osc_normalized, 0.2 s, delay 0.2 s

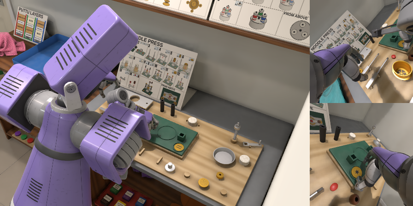R 435 -19 67, 3 -1 -100, 43 -90 2, 32, tips 16 15 109, 16 79 109, 6 44 74, -10 40 66. L 468 196 161, 0 1 -100, -91 42 0, 47, tips 15 -16 124, 24 -78 125, 6 -77 125, -10 -41 66. Base. Camera -414 -585 1100, 65 39 -65, 52 -85 1

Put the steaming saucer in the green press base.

[0.000, 0.000, 0.000, 0.000, 0.000, 0.000, -0.79, -0.012, -0.094, 0.022, 0.019, 0.093, 0.011, 0.004, 0.327, 0.189, 0.000, 0.000, 0.000, 0.000, 0.000, 0.000, 0.000, 0.000, 0.000, 0.01, 0.000, 0.000, 0.000, 0.000, 0.000, 0.000, 0.000, 0.000, 0.000, 0.000, 0.000, 0.000, 0.000, 0.000, 0.000]
